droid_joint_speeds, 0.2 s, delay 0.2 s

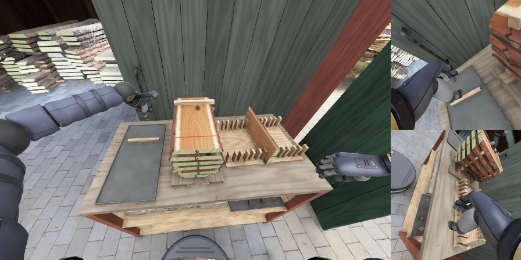R joints 109 110 -110 107 115 -71 -84, 345 -490 1044, 19 -11 -98, 31 95 -4, 34, tips 15 22 124, 21 71 125, 4 71 125, -12 72 122, -28 74 109. L joints 89 44 -93 83 62 -60 51, 676 253 1060, -1 -1 -100, -100 -6 1, 28, tips 15 -25 124, 24 -68 125, 6 -68 125, -10 -40 66, -22 -39 59. Torso joints 785. Base. Head 0 45. Camera 131 0 1498, 71 0 -71, 0 -100 0

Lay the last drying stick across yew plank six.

[0.00, 0.00, 0.00, 0.00, 0.00, 0.00, 0.00, 0.64, 0.000, 0.000, 0.000, 0.000, 0.000, 0.000, 0.000, 0.000, 0.000, 0.000, 0.000, 0.000, 0.000, 0.000, 0.000, -0.37, 0.08, -0.01, -0.32, -0.06, 0.48, -0.23, 0.71, 0.000, 0.000, 0.000, 0.000, 0.000, 0.000, 0.000, 0.000, 0.000, 0.000, 0.000, 0.000, 0.000, 0.000, 0.000, 0.000, 0.000, 0.000, 0.00, 0.00, 0.00]
